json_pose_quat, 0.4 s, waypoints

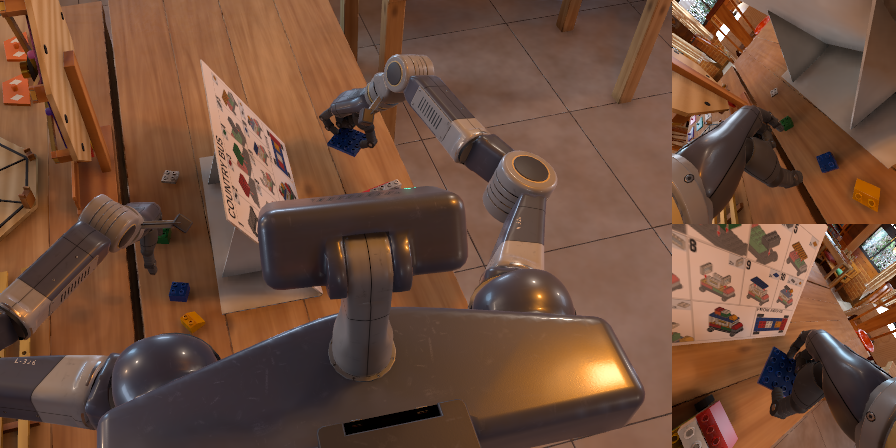R 708 -140 127, 1 0 -100, 69 73 0, 33, tips 15 12 112, 16 77 107, 6 45 63, -10 43 56, -22 42 51. L 523 259 112, 0 0 -100, -98 18 0, 48, tips 15 -3 124, 15 -90 125, 6 -43 74, -10 -40 66, -21 -39 59. Base. Camera -319 101 1129, 63 -13 -77, -21 -98 0
{"right": {"position": [0.708, -0.140, 0.127], "rotation": [0.003, 0.370, 0.929, 0.000], "gripper": 0.033, "thumb": [0.015, 0.012, 0.112], "index": [0.016, 0.077, 0.107], "middle": [0.006, 0.045, 0.063], "ring": [-0.010, 0.043, 0.056], "little": [-0.022, 0.042, 0.051]}, "left": {"position": [0.523, 0.259, 0.112], "rotation": [0.000, -0.642, 0.767, 0.000], "gripper": 0.048, "thumb": [0.015, -0.003, 0.124], "index": [0.015, -0.090, 0.125], "middle": [0.006, -0.043, 0.074], "ring": [-0.010, -0.040, 0.066], "little": [-0.021, -0.039, 0.059]}, "base": [0.000, 0.000, 0.000]}

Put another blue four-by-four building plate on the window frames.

{"right": {"position": [0.678, -0.153, 0.171], "rotation": [0.000, 0.229, 0.973, 0.000], "gripper": 0.018, "thumb": [0.016, 0.022, 0.110], "index": [0.017, 0.068, 0.105], "middle": [0.006, 0.045, 0.062], "ring": [-0.011, 0.043, 0.056]}, "left": {"gripper": 0.049, "middle": [0.006, -0.043, 0.073], "ring": [-0.010, -0.040, 0.065], "little": [-0.020, -0.039, 0.059]}}
